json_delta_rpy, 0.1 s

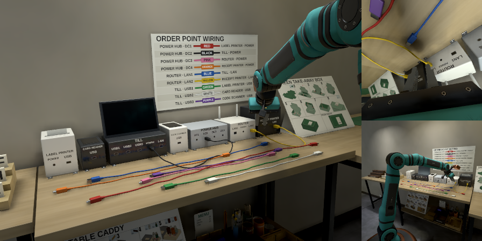R 849 -268 91, 52 -25 -82, 44 90 0, 21. Camera -97 413 330, 93 -32 -19, -34 -94 -5

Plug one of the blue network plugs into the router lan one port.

{"arm": {"position": {"x": -1.7, "y": 1.1, "z": -0.4}, "rotation": {"roll": -0.1, "pitch": 0.0, "yaw": -4.1}}}
